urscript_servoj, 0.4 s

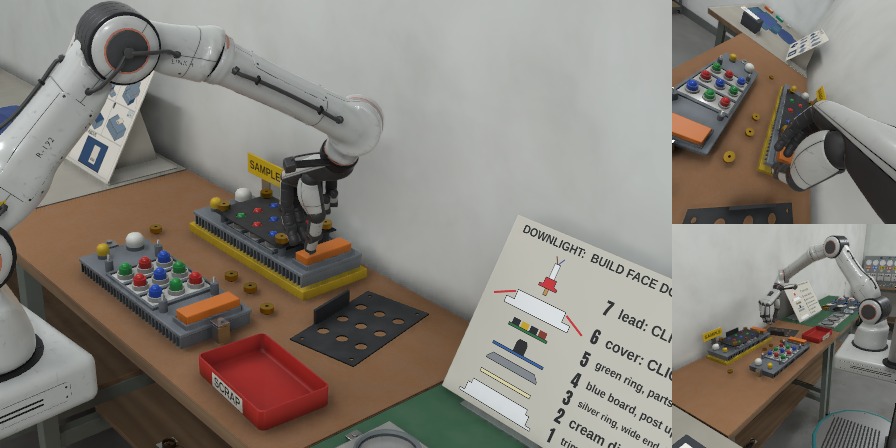R joints 18 35 85 18 81 -135, 656 -49 130, 1 1 -100, 25 97 2, 20, tips 21 46 176, 33 87 178, 9 87 177, -14 57 94, -30 55 85. Torso joints 502. Base. Camera -459 -1275 909, 64 65 -41, 72 -69 1
servoj([0.3129, 0.6084, 1.4854, 0.3167, 1.4148, -2.3575])
rq_move(218)
set_thumb([0.021, 0.046, 0.176])
set_index([0.033, 0.087, 0.178])
set_middle([0.009, 0.087, 0.177])
set_ring([-0.014, 0.057, 0.094])
set_little([-0.030, 0.055, 0.085])
set_torso([0.502])
set_base([0.000, 0.000, 0.0000])

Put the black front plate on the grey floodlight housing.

servoj([0.3737, 0.8161, 1.2190, 0.0658, 1.7195, -2.6862])
set_ring([-0.014, 0.057, 0.093])
set_little([-0.030, 0.056, 0.084])
